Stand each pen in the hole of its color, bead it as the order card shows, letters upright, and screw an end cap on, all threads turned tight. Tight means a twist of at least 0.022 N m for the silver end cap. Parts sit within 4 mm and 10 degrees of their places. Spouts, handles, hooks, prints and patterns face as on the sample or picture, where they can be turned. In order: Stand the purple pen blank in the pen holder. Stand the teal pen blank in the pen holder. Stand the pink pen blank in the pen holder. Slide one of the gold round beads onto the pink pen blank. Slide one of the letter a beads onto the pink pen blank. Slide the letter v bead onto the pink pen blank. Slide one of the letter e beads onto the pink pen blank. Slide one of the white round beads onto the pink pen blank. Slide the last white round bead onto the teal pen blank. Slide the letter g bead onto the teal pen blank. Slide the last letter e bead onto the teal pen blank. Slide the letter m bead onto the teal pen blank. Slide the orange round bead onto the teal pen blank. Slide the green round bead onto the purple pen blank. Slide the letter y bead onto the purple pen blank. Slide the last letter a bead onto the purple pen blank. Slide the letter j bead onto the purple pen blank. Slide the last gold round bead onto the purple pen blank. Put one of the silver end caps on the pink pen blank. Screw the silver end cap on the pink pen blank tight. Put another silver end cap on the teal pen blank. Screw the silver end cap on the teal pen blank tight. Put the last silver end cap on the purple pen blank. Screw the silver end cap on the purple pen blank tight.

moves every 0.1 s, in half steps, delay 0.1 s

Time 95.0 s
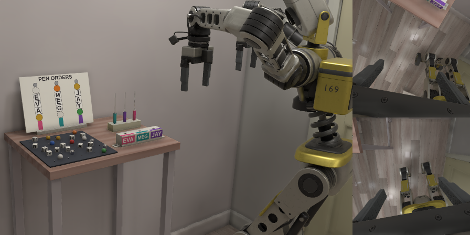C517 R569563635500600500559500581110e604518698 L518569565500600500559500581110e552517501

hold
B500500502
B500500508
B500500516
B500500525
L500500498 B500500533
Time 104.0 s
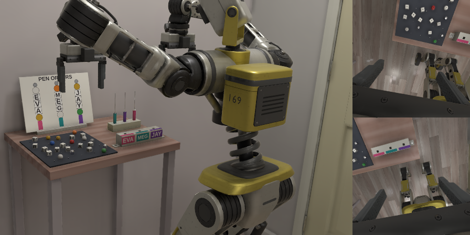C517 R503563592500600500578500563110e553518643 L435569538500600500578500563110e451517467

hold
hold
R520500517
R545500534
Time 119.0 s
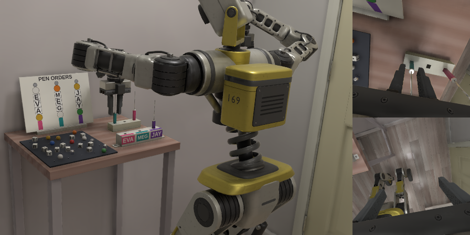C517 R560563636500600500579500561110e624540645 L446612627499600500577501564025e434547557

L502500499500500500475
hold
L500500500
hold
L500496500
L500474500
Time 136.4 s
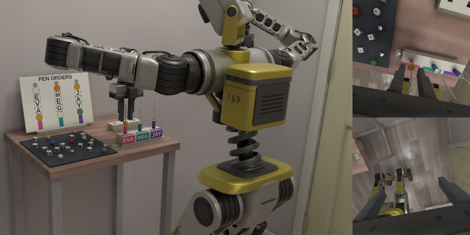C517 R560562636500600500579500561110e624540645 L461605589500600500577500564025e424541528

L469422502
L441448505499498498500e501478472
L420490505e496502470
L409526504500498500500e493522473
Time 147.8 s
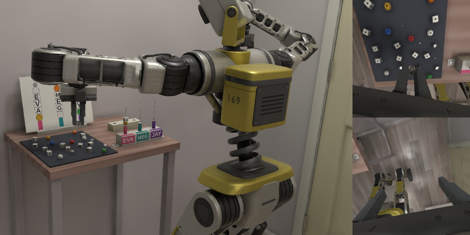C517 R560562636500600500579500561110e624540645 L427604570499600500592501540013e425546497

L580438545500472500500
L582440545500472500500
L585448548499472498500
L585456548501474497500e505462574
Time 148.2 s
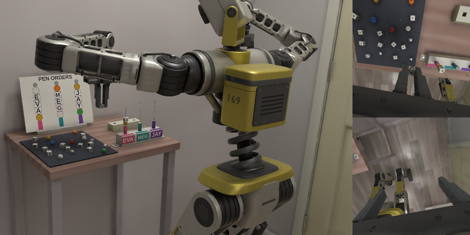C517 R560562636500600500579500561110e624540646 L444591579499600499582501558013e423540509

L577472542502476499500e510464568
L564486534500480500500
L542496524499488498500
L520498515501494497500
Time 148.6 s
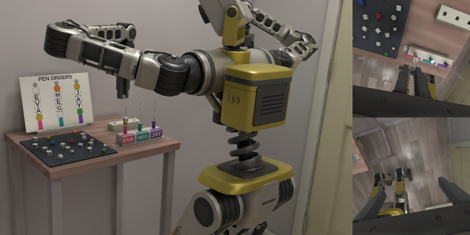C517 R560563636500600500579500561110e624540645 L459586588499600499571501570013e425533524

L508500504
hold
L500500500
hold
L498504501
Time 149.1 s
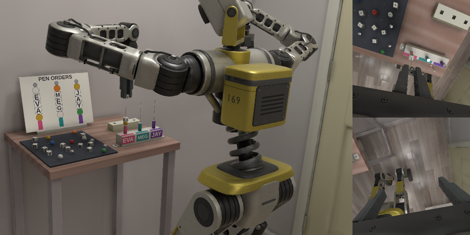C517 R560563636500600500579500561110e624540645 L461586589500600500570500571013e425533526

L498516501
L500528500
L500528500
L500524500
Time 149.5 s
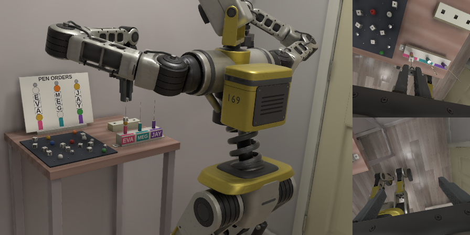C517 R560563636500600500579500561110e624540645 L461590589500600500570500571013e425534527

L500526500
L500534500
L500542500
L500544500
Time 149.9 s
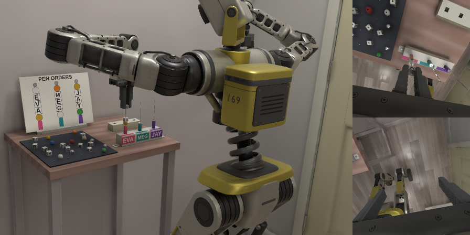C517 R560562636500600500579500561110e624540645 L461596589500600500570500571013e424537527

L500536500
L500522500
L500510500
hold
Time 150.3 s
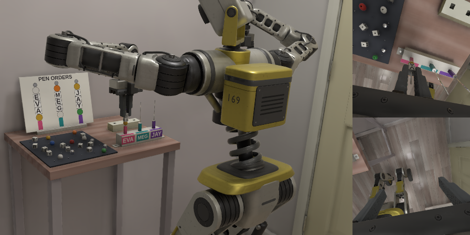C517 R560562636500600500579500561110e624540645 L461603589500600500570500571013e424541528

hold
L500500500500500500512
hold
hold
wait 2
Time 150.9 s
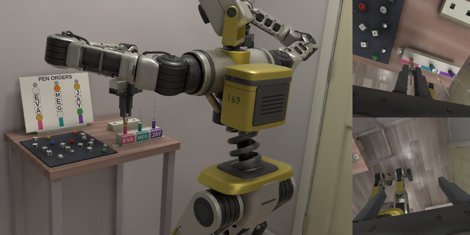C517 R560563636500600500579500561110e624540645 L461603589500600500570500571013e424541528

hold
L500496500
L500474500e504478499
L497448499e504470494
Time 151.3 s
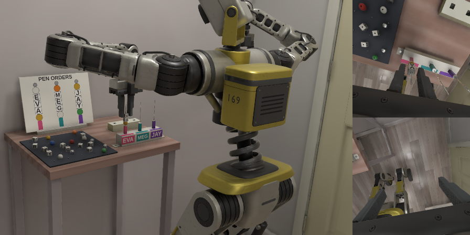C517 R560563636500600500579500561110e624540645 L461602589500600500570500571025e424541528

L485430492501496502500
L468432485500492500500
L448478477500486500500
L431534470500482500500
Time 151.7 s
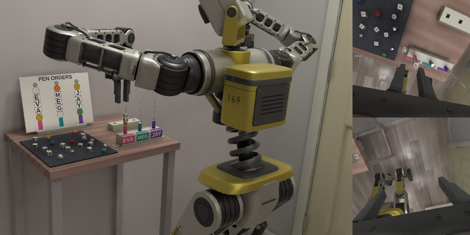C517 R560562636500600500579500561110e624540645 L456589587500600500567500574025e424535523

L429572468498480501500
L436584470498480501500
L441586473500480500500
L446586476500480500500e499526465
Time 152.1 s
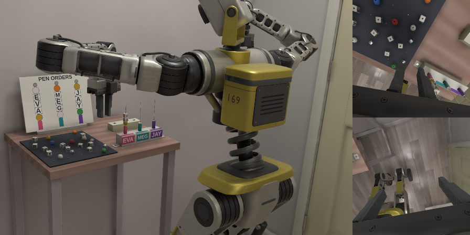C517 R560563636500600500579500561110e624540645 L442604581500600499556501583025e422542513

L456576481500482500500
L468560487501486502500
L482540491501492502500
L492522496500496500500
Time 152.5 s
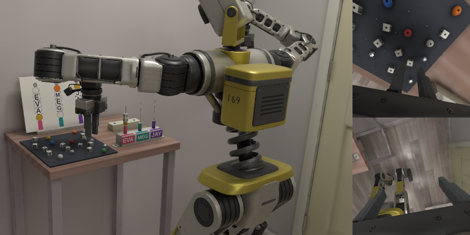C517 R560562636500600500579500561110e624540645 L433619577500600499546501589025e422548508

L498508501
hold
hold
L502510499500498500500
L502522499
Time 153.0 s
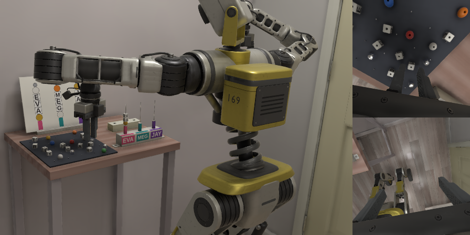C517 R560562636500600500579500561110e624540645 L433621577500600500545500589025e422549507

L500526500
L500522500
hold
L500504500
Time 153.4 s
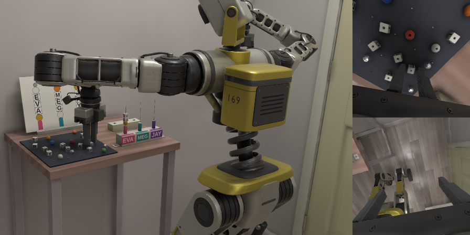C517 R560562636500600500579500561110e624540645 L433625576500600499544500590025e422550508

hold
L500500500501500502475
hold
hold
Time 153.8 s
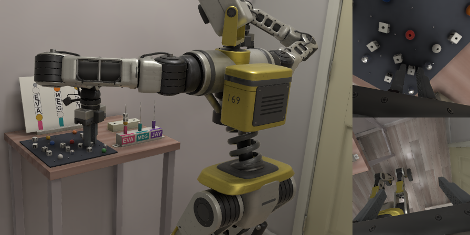C517 R560563636500600500579500561110e624540645 L433626576500600500544500590013e422551508

hold
L501484502
L503458503
L517432507500504500500
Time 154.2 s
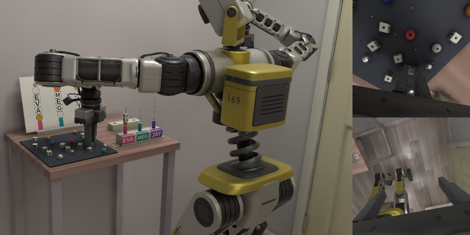C517 R560563636500600500579500561110e624540645 L433625577499600500544500590013e422550508

L536416514499512498500
L550408524499520498500e500464527
L557408528500522500500e502460537
L562410528500522500500e503460543
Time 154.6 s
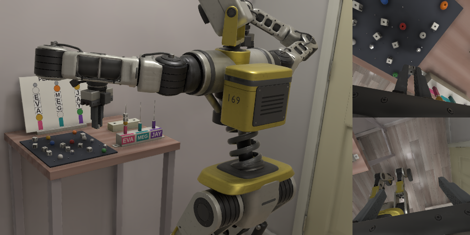C517 R560562636500600500579500561110e624540645 L439608580500600500551500586013e422545510

L566414527500524500500e507456546
L564426528500522500500
L562444528500520500500
L550466524499514498500
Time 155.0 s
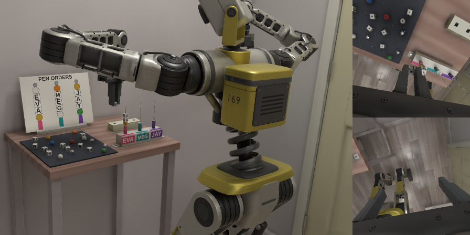C517 R560563636500600500579500561110e624540645 L453590585499600500565500576013e424535520

L532484515499508498500
L515496508500504500500
hold
L500502500
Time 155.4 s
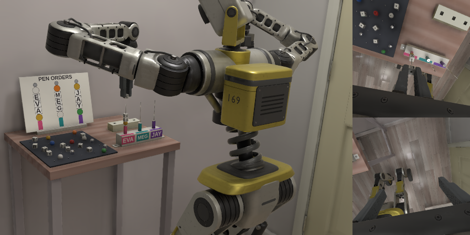C517 R560562636500600500579500561110e624540645 L461585589500600500570500571013e425532526

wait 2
L500500500
L500502500
L500514500
L500528500499500498500
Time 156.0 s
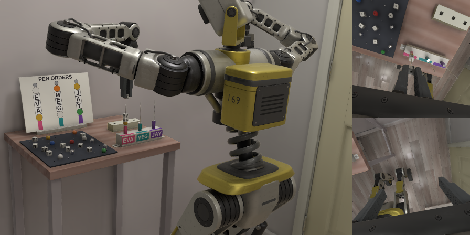C517 R560562636500600500579500561110e624540645 L461586589499600500570500571013e425533527

L500530500
L500526500
L500530500
L500538500
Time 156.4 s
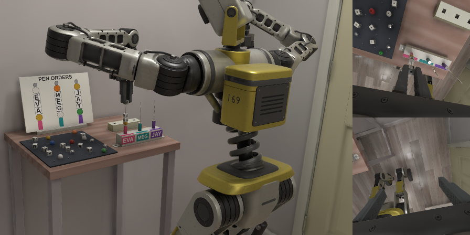C517 R560562636500600500579500561110e624540645 L461591589500600500570500571013e424535527

L500536500
L500526500
L500514500
hold
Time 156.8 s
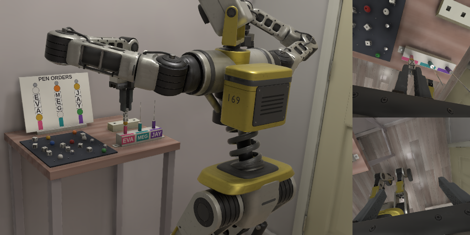C517 R560562636500600500579500561110e624540645 L461598589500600500570500571013e424539527

hold
L500500500
L500500500500500500512
hold
hold
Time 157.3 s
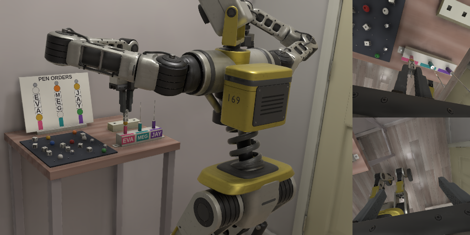C517 R560563636500600500579500561110e624540645 L461599589500600500570500571025e424539527

hold
L500496500
L500474500
L494452500e504474492
L466450500500502500500
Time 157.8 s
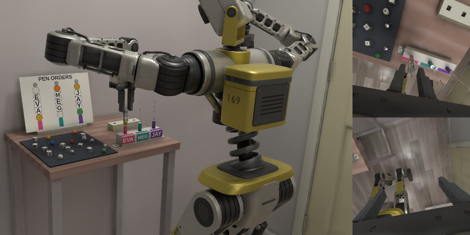C517 R560563636500600500579500561110e624540645 L461595589500600500570500571025e424536526

L439468501500504500500
L421508503500504500500
L417546504500506500500
L421572503500506500500
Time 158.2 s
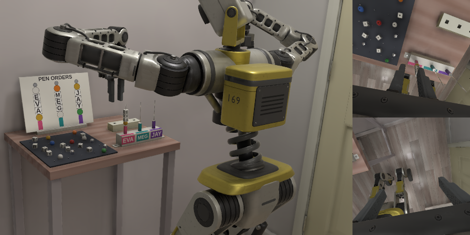C517 R560562636500600500579500561110e624540645 L450591589500600500572500570025e424537522

L427580503501506502500
L429582502501506502500e496532495
L434580503500506500500e497526499
L446572501
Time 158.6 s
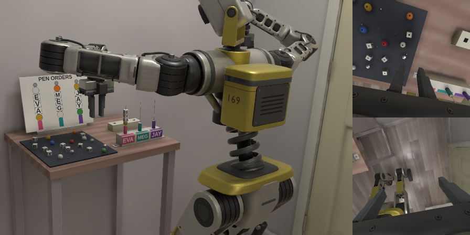C517 R560562636500600500579500561110e624540645 L434607590500600500575500566025e422544519

L463558502501504502500
L479538500
L492520501
L498508501
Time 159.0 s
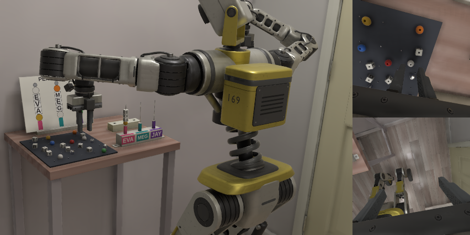C517 R560563636500600500579500561110e624540645 L425620590500600500577500564025e422549520

hold
hold
L501512502
L501524502
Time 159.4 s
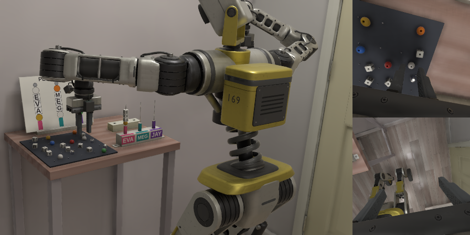C517 R560563636500600500579500561110e624540645 L424621590500600500577500564025e422550520

L500530500
L500526500
L500514500
hold
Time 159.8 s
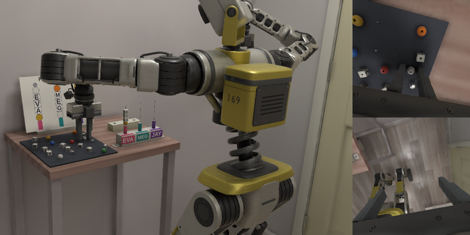C517 R560562636500600500579500561110e624540645 L424626590500600500577500564025e422552521

hold
L499500498500500500475
hold
hold
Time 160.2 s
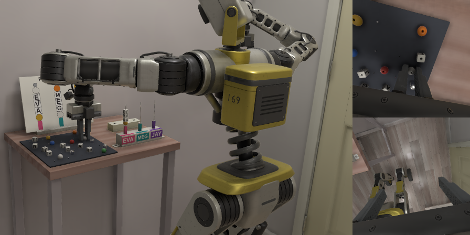C517 R560563636500600500579500561110e624540645 L424627590500600500577500564014e422552521

hold
L503488501
L503466501
L515442499
L535424499e501464489
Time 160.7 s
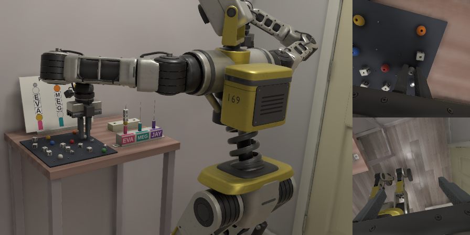C517 R560563636500600500579500561110e624540645 L425623590500600500577500564014e422551520

L554418497
L563420499
L565424498
L567424499
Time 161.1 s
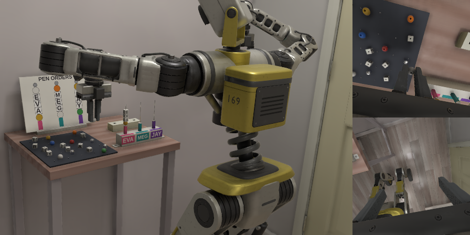C517 R560562636500600500579500561110e624540646 L435607590499600500577500564014e422544519

L571426498
L575432499
L573446497e507466521
L563464499e507470521
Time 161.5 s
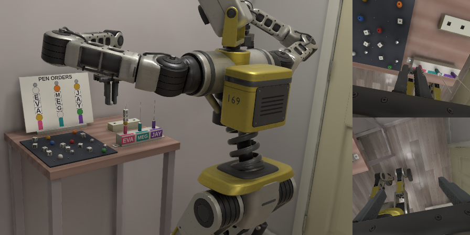C517 R560562636500600500579500561110e624540646 L450591589499600500577500564014e424537522

L546482498
L529494499
L515498499
L504500501
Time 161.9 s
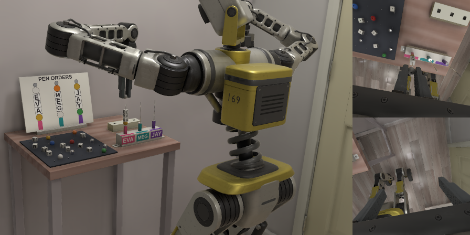C517 R560563636500600500579500561110e624540645 L460586589500600500577500564014e425533526

hold
hold
hold
L500516500
L500530500
